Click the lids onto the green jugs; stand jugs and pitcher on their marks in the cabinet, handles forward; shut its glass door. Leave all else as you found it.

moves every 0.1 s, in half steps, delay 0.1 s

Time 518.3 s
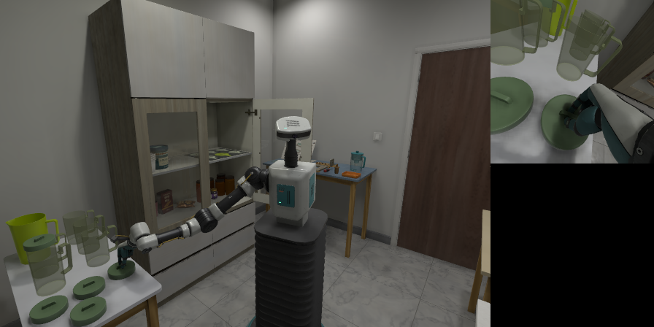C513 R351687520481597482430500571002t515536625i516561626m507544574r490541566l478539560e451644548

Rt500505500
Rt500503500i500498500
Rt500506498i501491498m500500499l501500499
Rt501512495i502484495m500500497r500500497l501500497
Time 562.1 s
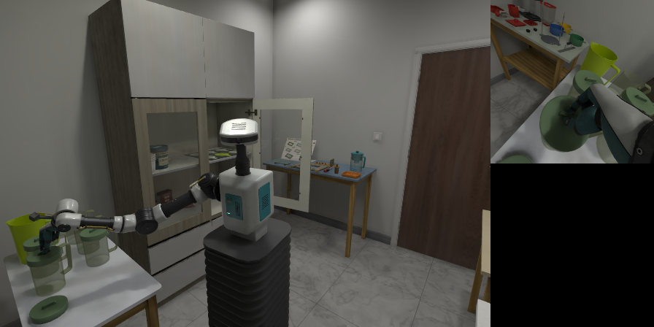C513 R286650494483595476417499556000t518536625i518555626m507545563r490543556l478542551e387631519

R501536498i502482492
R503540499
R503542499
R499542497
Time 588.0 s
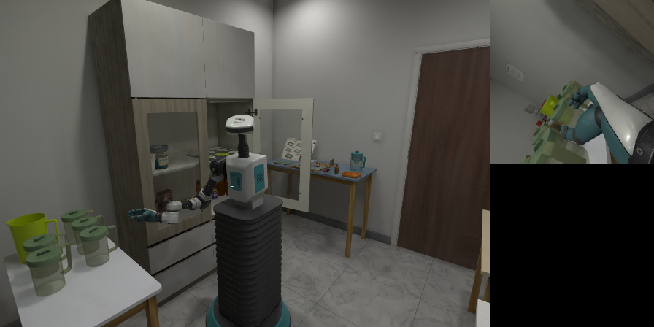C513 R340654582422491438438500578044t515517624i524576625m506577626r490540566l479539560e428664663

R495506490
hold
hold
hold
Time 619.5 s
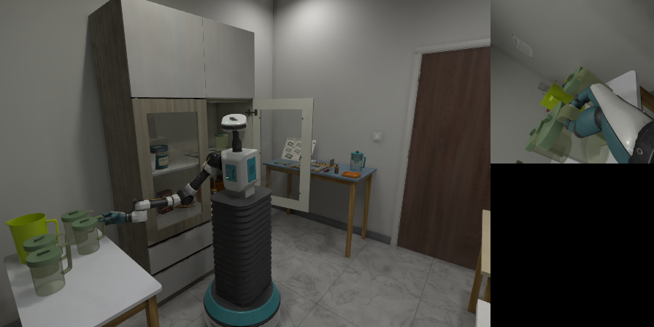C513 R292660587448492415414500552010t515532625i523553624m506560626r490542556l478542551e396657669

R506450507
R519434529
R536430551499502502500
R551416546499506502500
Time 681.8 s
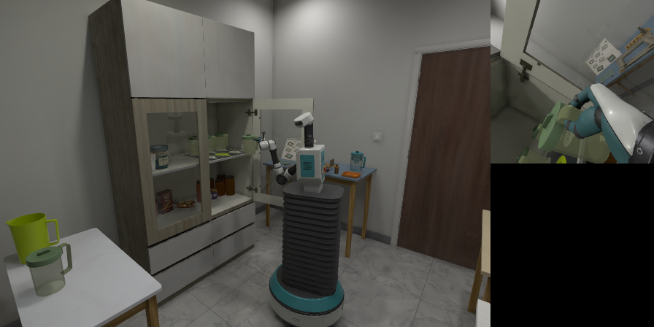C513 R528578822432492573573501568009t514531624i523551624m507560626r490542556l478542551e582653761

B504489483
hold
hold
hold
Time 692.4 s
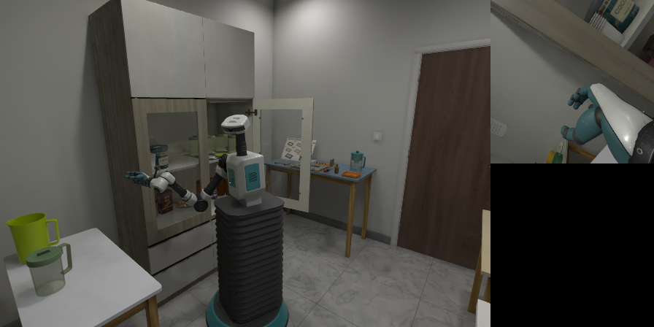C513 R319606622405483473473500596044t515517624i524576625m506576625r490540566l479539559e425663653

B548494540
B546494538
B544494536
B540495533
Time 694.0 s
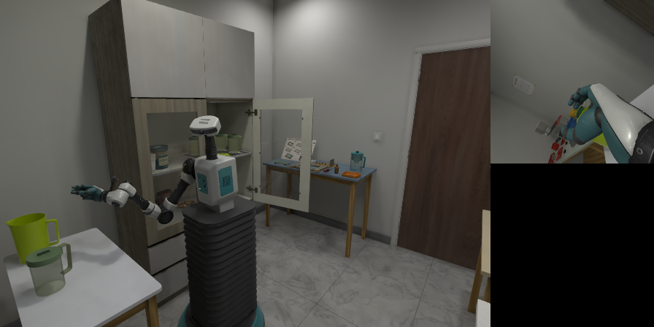C513 R285606556415483450449500586044t515517624i524576625m506576625r490540566l479539559e377663610

hold
R499510514500502500500t500503500i500499500m500499500
R498526532500504500500t501508499i499497500m500496499r500501499l500500499
R493544551500508500500t500504500i500499500m500498500r500501500l501500500
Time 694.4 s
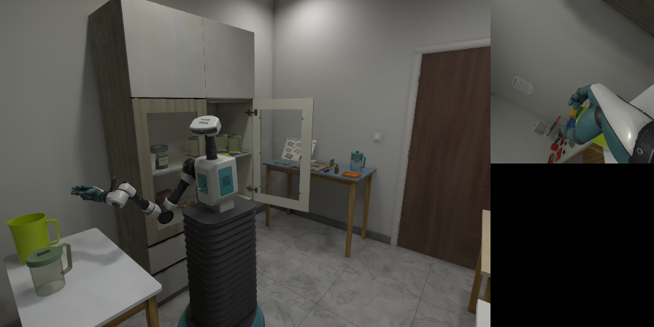C513 R284608558414483451450500587042t515519624i524576625m506576625r490540566l479539559e376663611

R490556565500510500500t500509499i500496500m500496499r500500498l500500499
R487566572500510500500t499497501i500500501m500501501r500500501l500500501
R486568574500510500500
R485570571500510500500i500502500r500500501
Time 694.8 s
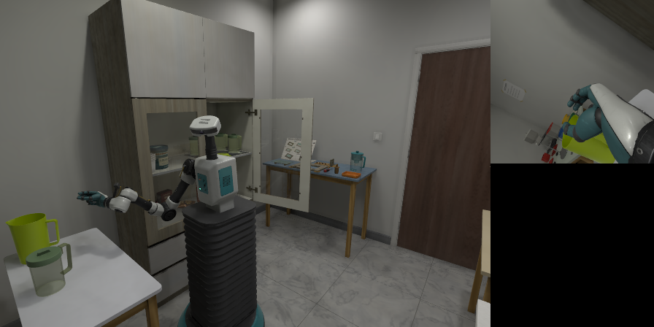C513 R282621572412483456456500590035t515523624i524573626m506573625r490540566l478539559e377665625

R481574565500510500500
R474578545500510500500
R464584525
R458584503500504500500
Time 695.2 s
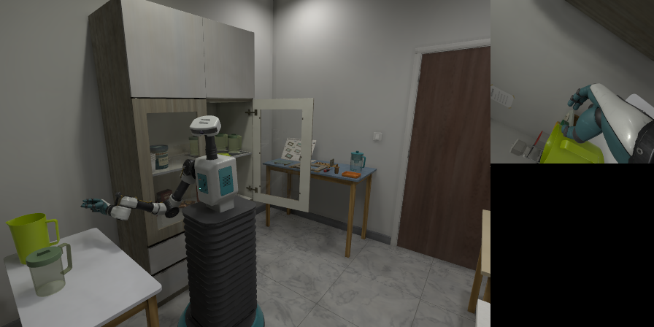C513 R276637584409483463462500592040t514520625i524575625m506575626r490540566l478539560e379665637

R457576489
R467556485
R481536488500500500500
R493516495
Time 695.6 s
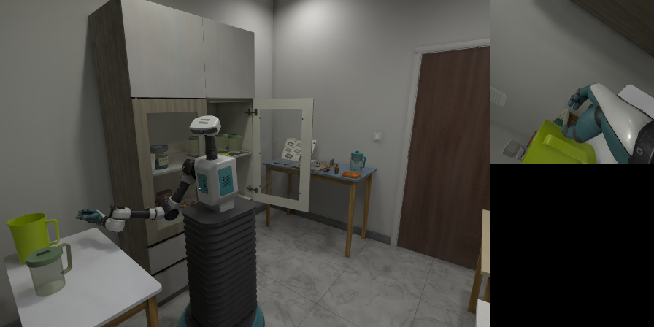C513 R268652582409483463463500593040t514520625i524575625m506575626r490540566l478539560e380667630

hold
hold
R491498484
R480502464
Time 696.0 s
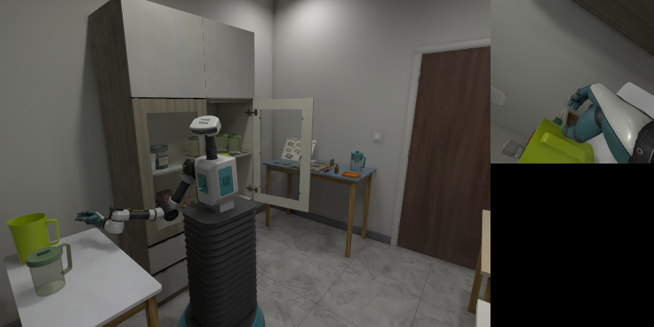C513 R267654582409483463463500593040t514520625i524575625m506575626r490540566l478539560e380667628

R466506444
R458508438500498500500
R455504446
R456502459
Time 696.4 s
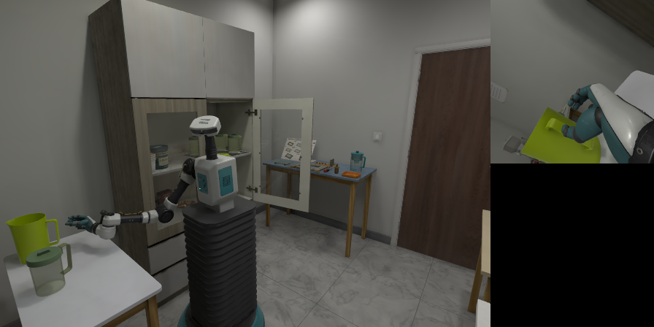C513 R259656571409482463462500593040t514520625i524575625m506575626r490540566l478539560e376663615

R453500471
R453498477
R461496480
R468496483
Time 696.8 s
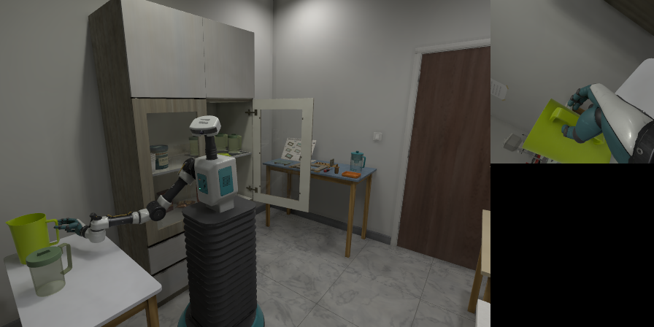C513 R249656565409482463462500592040t514520625i524575625m506575626r490540566l478539560e368654603

R484496492
R496496499
hold
Rt501506500i500495500m500494500
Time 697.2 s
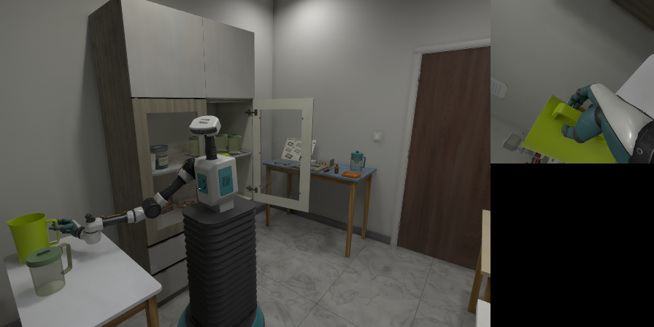C513 R245657563409483463462500592040t514520625i524575625m506575626r490540566l478539560e364647597

R504494501
Rt500506500i500495500m500494500
Rt500505500i500495500m500494500
Rt500505500i500495500m500494500
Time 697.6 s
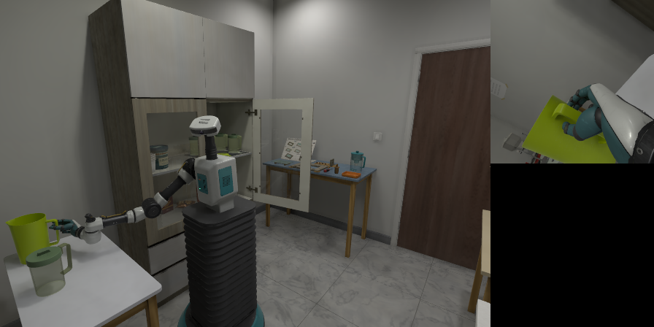C513 R245657563409483463462500592028t515526625i524569625m506568626r490540566l478539560e364647597

Rt500505500i500495500m500494500
Rt500505500i500495500m500494500
Rt500505500i500495500m500494500
Rt500505500i500495500m500494500
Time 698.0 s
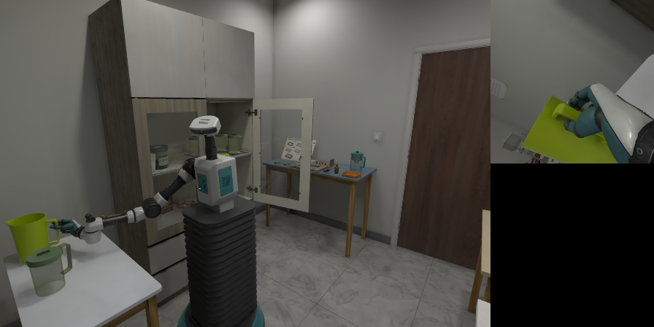C513 R245657563409483463462500592014t515532625i524563625m506560626r490540566l478539560e364647597

Rt500505500i500495500m500494500
Rt500505500i500495500m500494500
Rt500506500i500494500m500495500
Rt500507498i499496499m500497498
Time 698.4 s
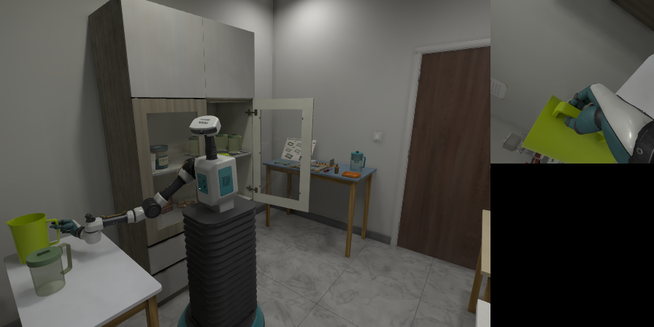C513 R245657563409483463462500593004t515537625i524558626m506553626r490540566l478539560e364647597

Rt502520492i498490496m499492495r500500498l501500498
Rt504531484i496484492m499488492r500500497
Rt504532483i496482491m499488492r500500497l501500497
Rt503528485i497482492m500488493r500500497
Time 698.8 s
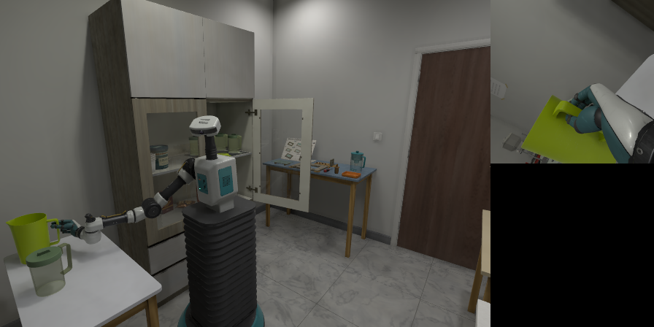C513 R245657563409483463462500593000t516544623i523556625m505548623r490540564l479539558e364647597

Rt503525487r500500497l500500498
Rr500500497l500500498
Rt501524487m500490494r500500497l500500498
hold
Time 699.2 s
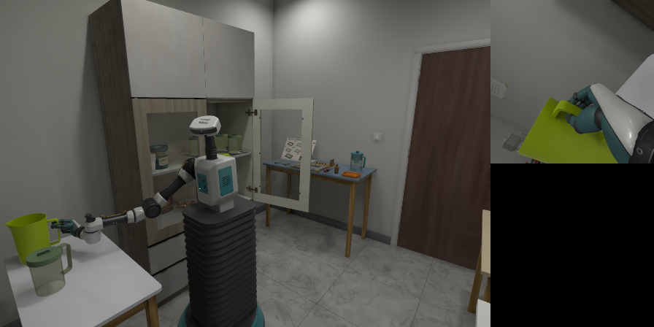C513 R245657563409483463462501592000t517545622i527555624m505546622r490540561l479539555e364647597

Rr500501497l500501498
hold
R504484501
R504462501t501524488i493483492r500501499l500501498
R517450507
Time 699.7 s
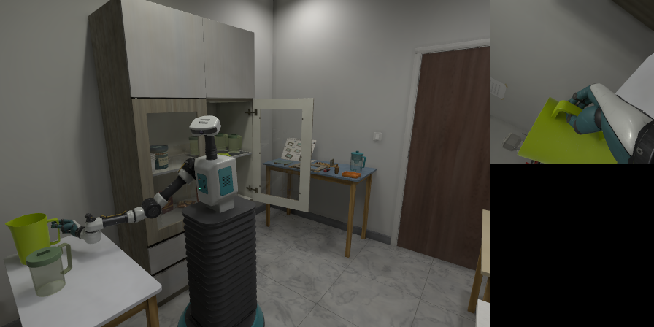C513 R245656563409483463462501592000t517545621i527555624m505547622r490541558l478540553e364648598

R537450515
R556458522r499501499
R571454526
R587450526501498503500
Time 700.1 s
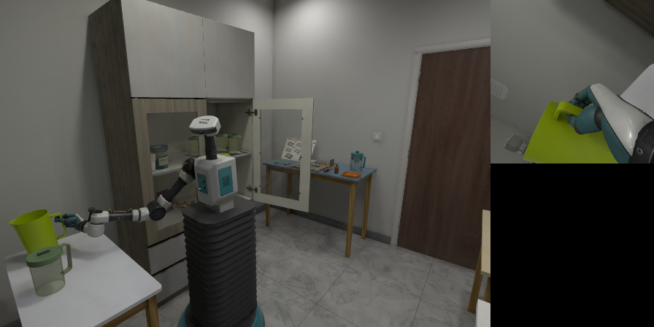C513 R251648565409484463462500593000t516545621i523555624m505546622r490542557l478541551e369656607

R585436514501494503500t501523489i497482492r500501499
R572418498499490504500
R556402483499488504500
R548396476499488504500
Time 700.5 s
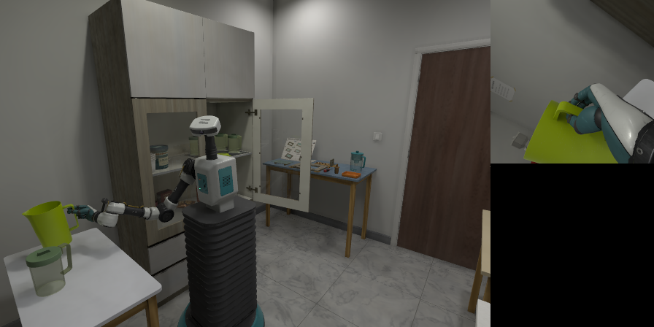C513 R267636568410484459459500591000t516545621i524555624m505546622r490543556l478541551e376664619

R545396473499488502500
R545396473499488502500
R544396475499488502500
R546396475499488502500
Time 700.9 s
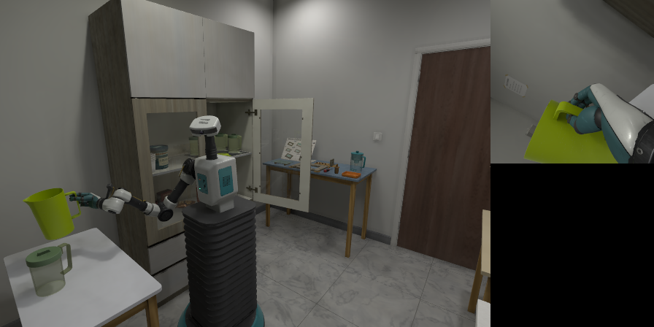C513 R277616563414484452451500587000t516545622i524555624m505546622r490543556l478541551e374662619

R547396473499488502500
R547398473499488502500
R544400475499488502500
R542406476499490502500
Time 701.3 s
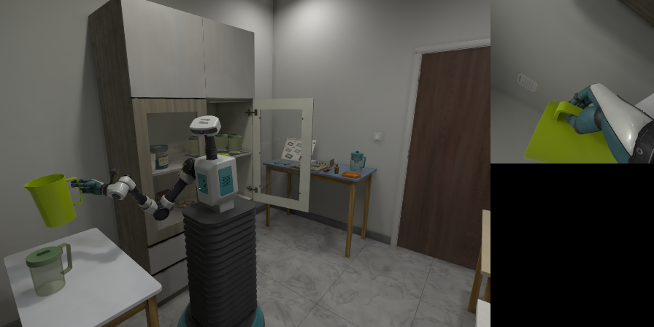C513 R286595557418484445444500583000t516545622i524555624m505546622r490543556l478541551e369658613

R535422482499492502500
R527444487499494502500
R516468493499496502500t500523489i496482492m499491495
hold
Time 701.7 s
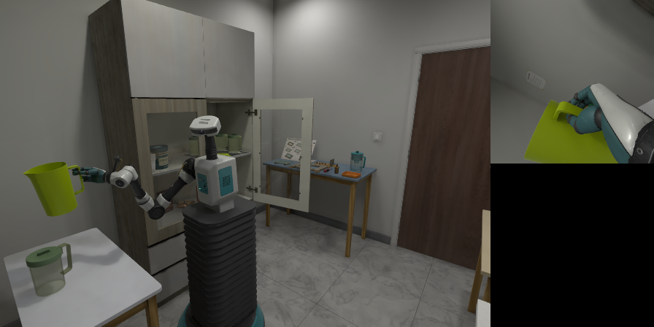C513 R293580553422484440439500579000t516545622i524555624m505546622r490543556l478541551e366653606

hold
Ri502483493m499493496
B498500499
Rt499523489i500481492m499492496 B494500498
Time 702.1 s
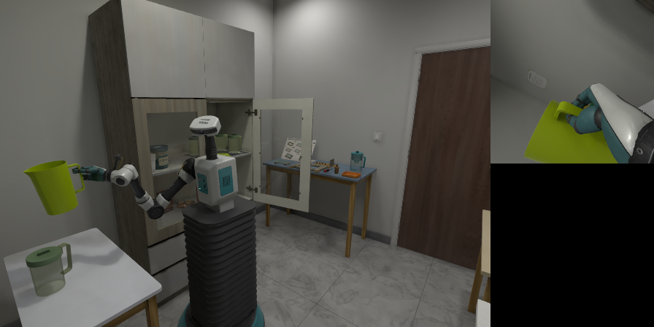C513 R293579552422483439439500579000t516544622i519555624m506546622r490543555l478541551e365652605

R506494500497500501500 B488500496
R507492503i496482492m500491495 B482501494
B476501492
B471501490
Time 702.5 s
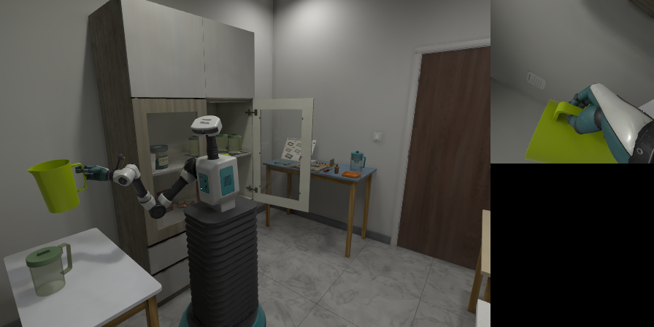C513 R295579557422483440439500580000t516544622i525554624m506546622r490543556l478541551e369652609

Ri492486493 B465501488
B460502486
B456502485
B451502483
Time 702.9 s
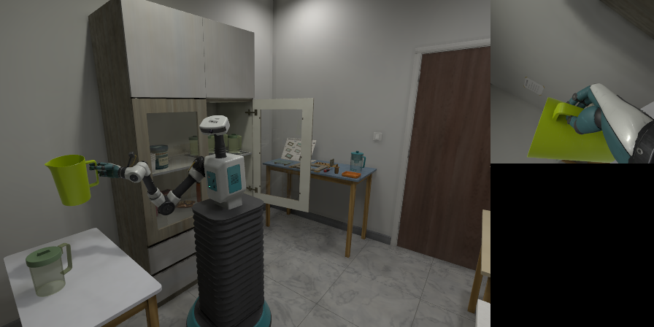C513 R305579572420483443442501582000t515544622i526552623m505546622r490543555l478541551e380652621

B446502482
B442503480
B439503479
Ri494485492 B435504477
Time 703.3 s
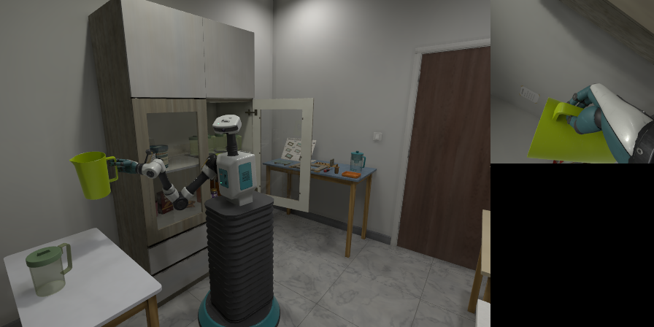C513 R320579595417483447447501584000t515544622i526552623m505546622r490543555l478541551e398652640

B432504477
B430504476
B428503475
B425504474
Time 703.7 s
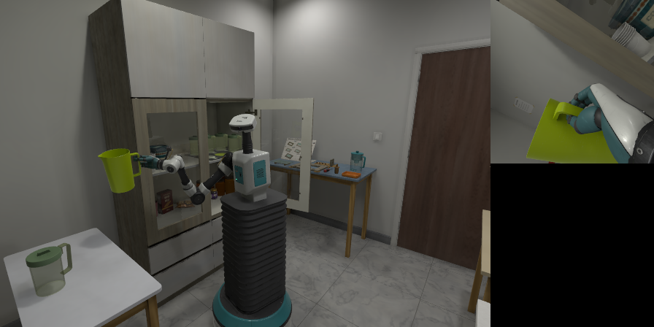C513 R342579622413483453452500588000t515544622i523553623m505546622r490543555l478541551e422652662

Rt501523489m500491494 B424504474
B424504474
Rm500490494 B424504474
Ri497483492 B423504473
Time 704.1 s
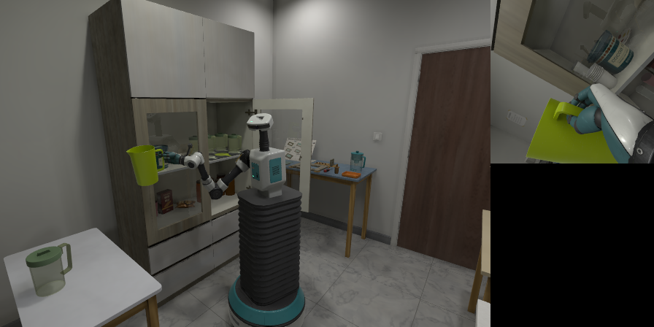C513 R369579651410483460459500591000t515544622i522553623m504546622r490543555l478541551e451652685

B424504473
B425504474
B426504475
B428504476
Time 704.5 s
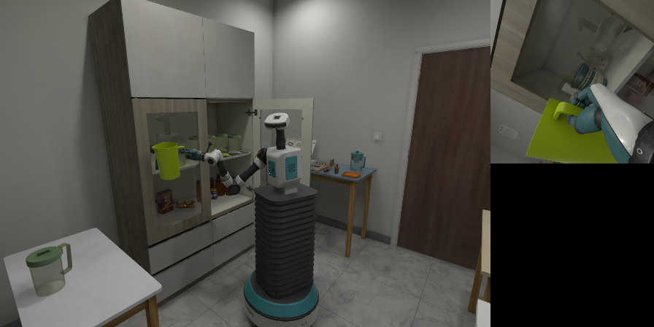C513 R397579679407483467466500594000t515544622i523553623m505546622r490543555l478541551e483652706

B430504476
B433503477
B436503478
B439503479
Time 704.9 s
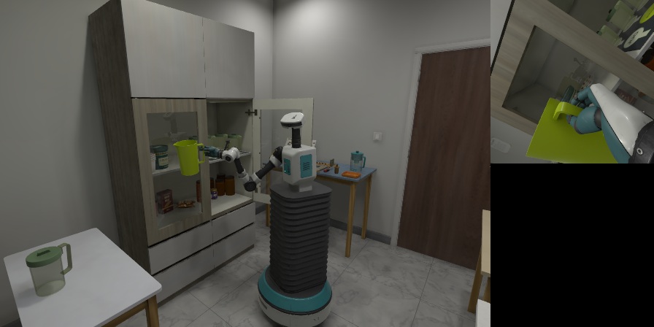C513 R426579702405483474473500596000t515544622i524553623m505546622r490543555l478541551e513652723

B444503480
B448502482
B452502483
B457502485
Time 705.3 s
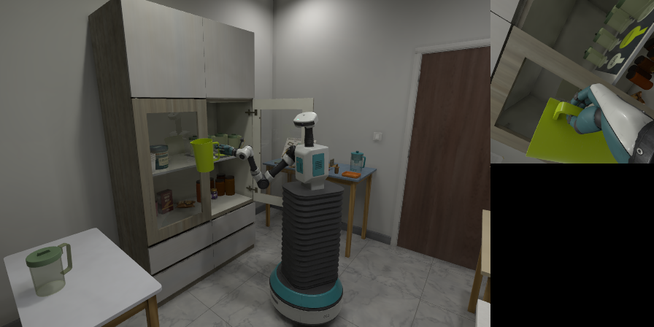C513 R450579720404483479479500598000t515544622i524553623m505546622r490543555l478541551e538652735

B462502487
B467501489
B472501491
B477501492
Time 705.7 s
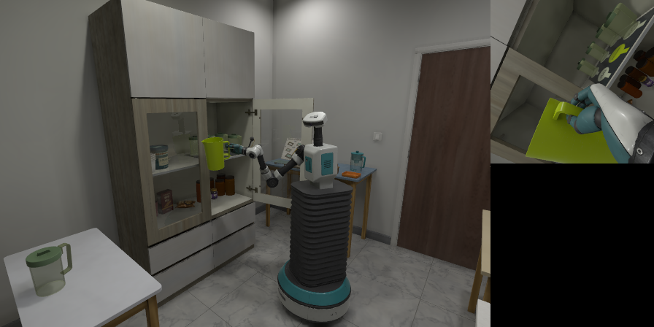C513 R468579731403483483483500598000t515544622i524553623m505546622r490543555l478541551e556652743

Rt500522489 B483501494
B490500496
B495500499
hold
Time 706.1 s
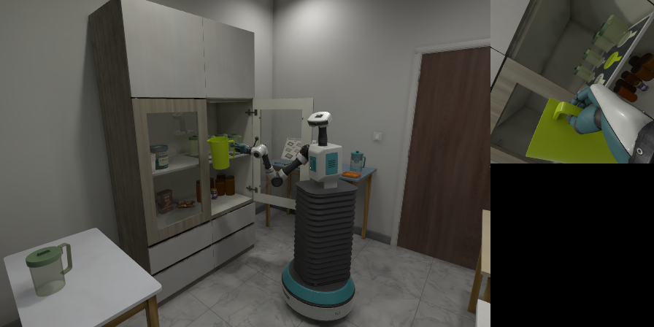C513 R476579736403483485485500599000t515544622i524553623m505546622r490543555l478541551e565652746

hold
hold
hold
hold
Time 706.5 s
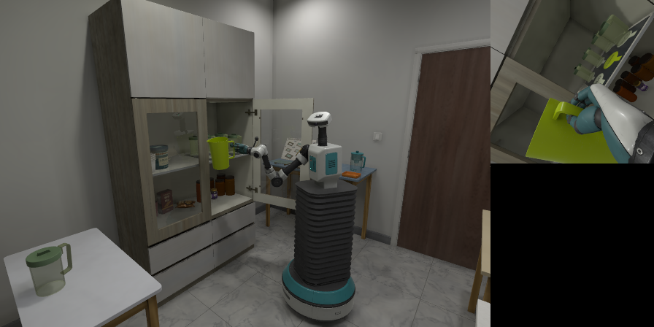C513 R475579736403483485485500599000t515545622i524553623m505546622r490543555l478541551e565652746

hold
hold
hold
R506494517499508502500
